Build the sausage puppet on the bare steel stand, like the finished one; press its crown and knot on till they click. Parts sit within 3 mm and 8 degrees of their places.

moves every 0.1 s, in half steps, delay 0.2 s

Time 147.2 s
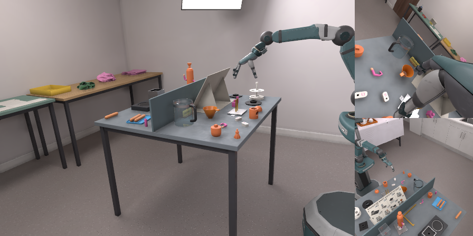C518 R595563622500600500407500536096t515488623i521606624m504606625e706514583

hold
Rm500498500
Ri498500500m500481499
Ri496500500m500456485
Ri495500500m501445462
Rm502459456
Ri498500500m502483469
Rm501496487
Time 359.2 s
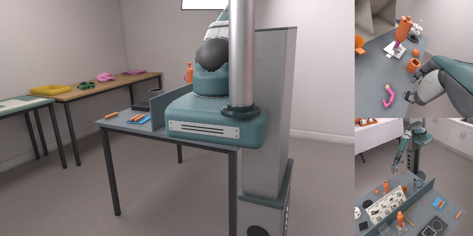C518 R589599600483598511562501579015t515526624i515568626m506543575e558484512

R502576510521530518500
R502560507517522514500
R502538504512514511500
R502518501506508505500
hold
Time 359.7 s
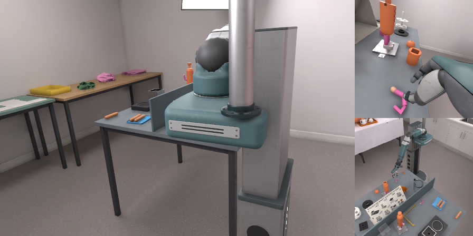C518 R589618603474591534579500561015t515526624i515568626m506543575e560501516

hold
hold
R499516502
R496530505500498500500
R495532506
R495528503
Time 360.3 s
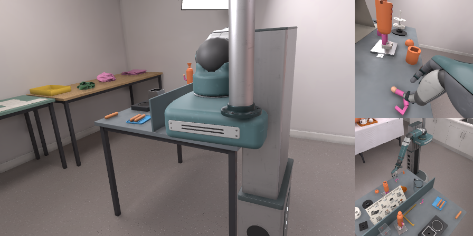C518 R589620604473590536581500559015t515526624i515568626m506543575e560505516

R496522505
R497520503
R497520503
R497518503501498498500
hold
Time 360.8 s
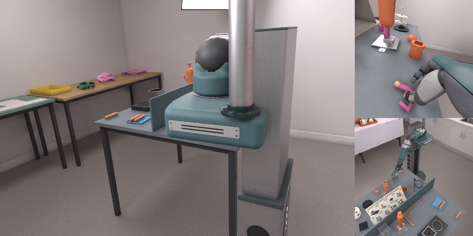C518 R588628605473590535580501560015t515526624i515568626m506543575e560512517

R498506499500500500500i500501500
Ri500501499
hold
Rt500504500i500495500
Ri500497500
Rt500504500i500496500
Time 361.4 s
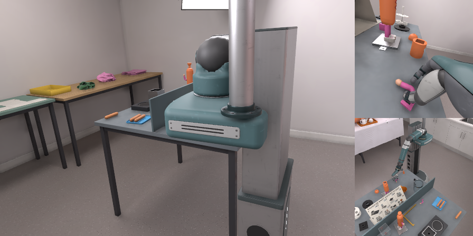C518 R587630606473589536580500560014t515527624i515568625m506543575e560514518

Rt499504500i500495500
Rt499504500i500495500
Rt499504500i500494500
Rt499505500i501494500
Rt499505500i501494500
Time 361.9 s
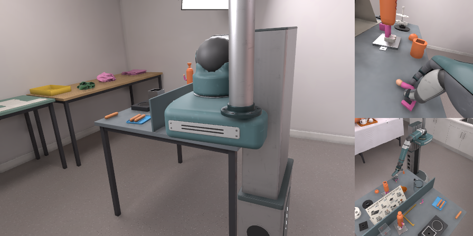C518 R587630606473589536580500560006t516531625i515561626m506543575e560514518

Rt499506500i501494500
Rt499505498i501494498m500500499
Rt500513496i502488495m500500497
Rt501520492i503482491
Rt501521492i503482492m500500497
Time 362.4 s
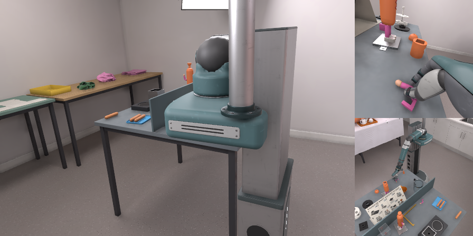C518 R587630606473589536580500560002t516533625i516556626m506543574e560514518

Rt501521492i504481492m500500497
Rm500500497
Rm500500497
Rm500500497
R501500498
R501482498m500500497
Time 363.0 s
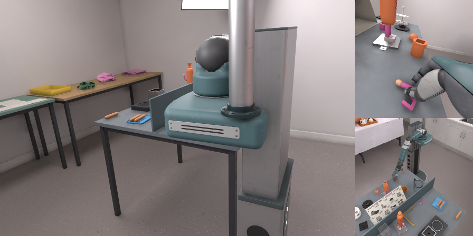C518 R587630606473589536580500560000t517534624i516555625m507544568e560514518

R500462500498498499500t500517494i503483493m500500497
R489444504498490493500t500511496i502489496m500500497
R474440509498482487500t500509497i501491497m500501498
R454446516497468476500m500501498
R439454521495458466500t501510497
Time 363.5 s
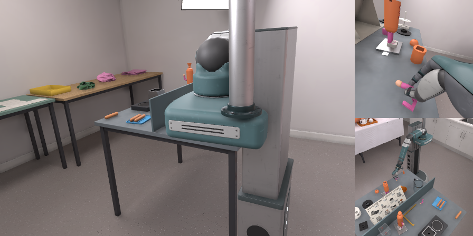C518 R586621606475591534577497564001t516534624i516556625m507544564e559507517

R432458523495454464500
R429458523495454464500
R429458523498454463500
R428460522498454463500
R429460520499456462500
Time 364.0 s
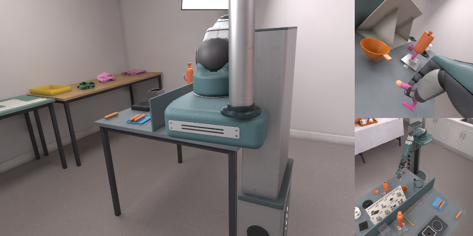C518 R570608611494597524542481589002t516534624i516556626m507545563e550496518

R429460520499456462500
R429460520500456460500
R429460520500456460500
R429460518501458459500
R429462518503458460500
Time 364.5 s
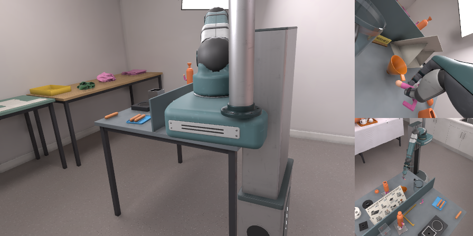C518 R552597617520594526492475596002t516534624i516556626m507545563e540488518

R429462518504458459500
R429462518504458459500t502511497i502490497
R429460518507460458500t502510497
R430462519508460457500t502511497
R432462517508460457500t501513496i502487495
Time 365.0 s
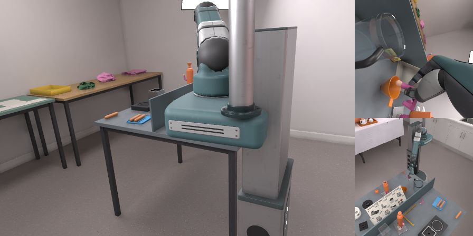C518 R534586622542580542447484583002t516534624i516556626m507545563e530482517

R430462516508462457500t501511497i501489496
R432462515510462458500t501513496i501487495
R436464516511466460500t501515495i502486494
R450472515511472467500t502517495i503484494
R465480509507480477500t501515495i502486495
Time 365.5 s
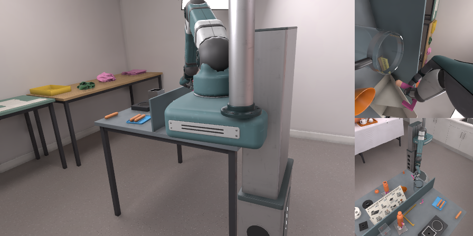C518 R516574628551555566418507557001t516534624i516556626m507545563e520479515

R482490503504490490500t501510497i501491497
hold
R499500502500500500500
hold
hold
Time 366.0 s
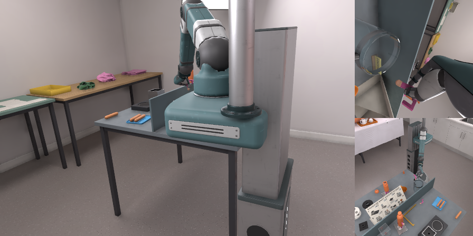C518 R509570630550545574414517548001t516534624i516556626m507545563e517479515

R489500491500498500500
R479502482500496500500
R467502474502496501500
R463502470500494503500
R467502474
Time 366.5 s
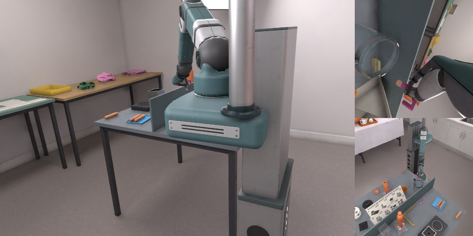C518 R506571628549545575413517546001t516534624i516556626m507545563e516478514

R478500483500496500500
R488502492
hold
hold
hold
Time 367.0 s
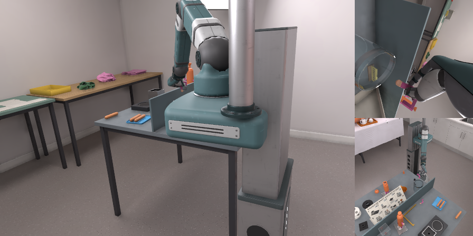C518 R499571623546545577411516543001t516534624i516556626m507545563e513475512

B499500502
B497500507
B494500514
R501498498 B491500522
R500498497 B487500529
R498498499 B484499536
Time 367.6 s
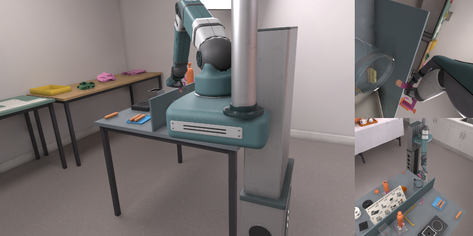C518 R497571621544545578410516542001t516534624i516556626m507545563e512475511

B481499543
R498500499 B478499548
B476499553
B474499560
B471498565
